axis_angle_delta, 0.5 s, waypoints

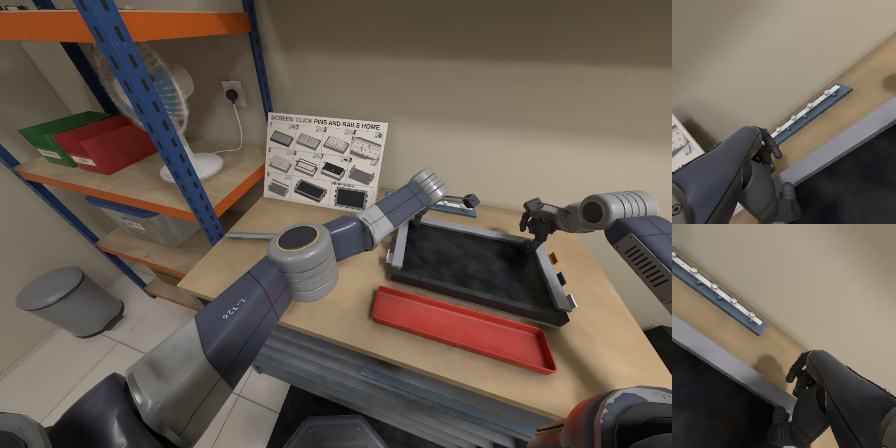R 531 -541 58, 5 -1 -100, 93 -35 5, 22, tips 17 21 107, 16 73 108, 7 43 74, -10 40 66, -21 39 60. L 635 -274 61, 15 -6 -99, -93 34 -16, 22, tips 17 -21 106, 17 -73 108, 6 -44 74, -10 -41 66, -21 -40 59. Base. Camera 117 -6 513, 73 -2 -68, -3 -100 0

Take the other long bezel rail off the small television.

right position: 0.1 0.0 -1.7; rotation: -0.99 0.17 0.01 0.4; gripper: 2.2; thumb: -0.1 0.0 0.0; index: 0.0 0.0 0.0; middle: 0.0 0.0 0.0; ring: 0.0 0.0 0.0; little: 0.0 0.0 0.0
left position: -0.2 0.0 -1.6; rotation: 0.21 0.86 -0.46 1.1; gripper: 2.2; thumb: 0.0 -0.1 0.0; middle: 0.0 0.0 0.0; ring: 0.0 0.0 -0.1; little: 0.0 0.0 0.0
base: 0.0 0.0 0.0
